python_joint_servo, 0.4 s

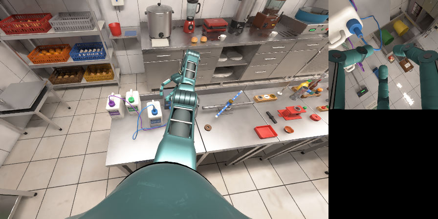R joints 11 68 36 15 -106 -145, 592 3 311, -47 61 -64, -57 34 75, 40, tips 0 -28 152, 24 14 152, -24 14 152. Torso joints 741. Base. Camera 105 2 829, 61 1 -79, 2 -100 0
arm.servo_j([0.193, 1.189, 0.626, 0.259, -1.852, -2.530])
arm.gripper.move(0.040)
arm.move_thumb(0.000, -0.028, 0.152)
arm.move_index(0.024, 0.014, 0.152)
arm.move_middle(-0.024, 0.014, 0.152)
torso.move(0.741)
base.move(0.000, 0.000, 0.000)

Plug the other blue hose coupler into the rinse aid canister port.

finish()
